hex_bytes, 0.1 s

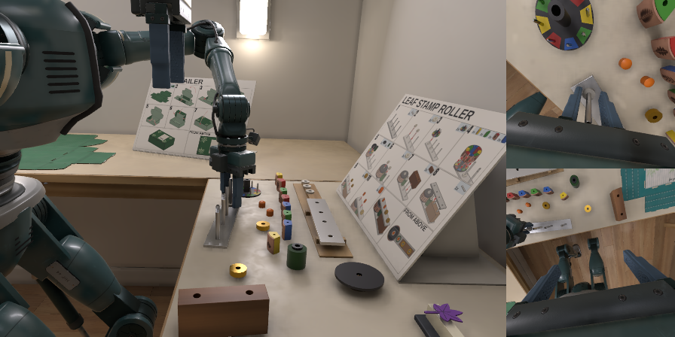R -114 23 518, 0 100 0, 4 0 -100, 110. L -40 308 788, 0 100 -1, 66 -1 -75, 30. Base. Camera 328, 1 28 96, 100 -3 0

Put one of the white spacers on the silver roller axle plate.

8008008008008008000007FF804743800800800B99800800800
